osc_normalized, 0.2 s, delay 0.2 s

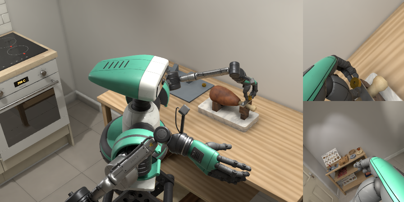R 347 -399 534, 88 28 -37, 34 -94 8, 96, tips 15 -12 123, 21 106 124, 4 106 125, -13 107 122, -28 104 102. L 521 485 154, 0 0 -100, -78 -62 0, 18, tips 16 -31 124, 23 -64 125, 5 -64 124, -10 -40 62, -21 -39 56. Base. Camera 213 -1267 1325, -10 82 -56, 100 7 -6

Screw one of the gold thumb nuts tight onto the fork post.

[0.000, 0.000, 0.000, 0.000, 0.000, 0.000, -1.00, 0.000, 0.000, 0.000, 0.000, 0.000, 0.000, 0.000, 0.000, 0.000, 0.000, 0.000, 0.000, 0.000, 0.000, 0.000, 0.002, 0.001, 0.002, 0.003, 0.007, -0.621, 0.93, -0.008, 0.034, 0.016, 0.001, -0.017, 0.010, 0.002, -0.014, 0.005, 0.000, 0.000, -0.011, -0.002, -0.001, -0.008, 0.000, 0.000, 0.000]
